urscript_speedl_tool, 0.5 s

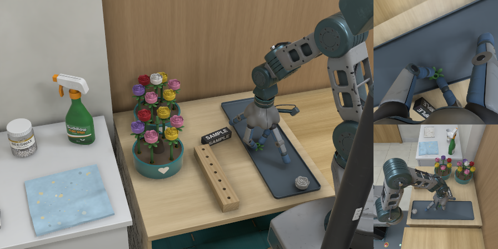R 246 1037 1187, 0 100 0, -76 0 -65, 14, tips 0 -17 156, 118 0 143, 0 16 156, -118 0 143. Base. Camera 1059, 1 63 78, 100 -2 0

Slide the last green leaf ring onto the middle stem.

speedl(in_tool([0.000, 0.000, -0.022, 0.00, 0.00, 0.00]), a=5)
rq_move(255)
set_thumb([0.000, 0.000, 0.000])
set_index([-0.016, 0.000, 0.010])
set_middle([0.000, 0.000, 0.000])
set_ring([0.014, 0.000, 0.010])
set_base([0.000, 0.000, 0.000])
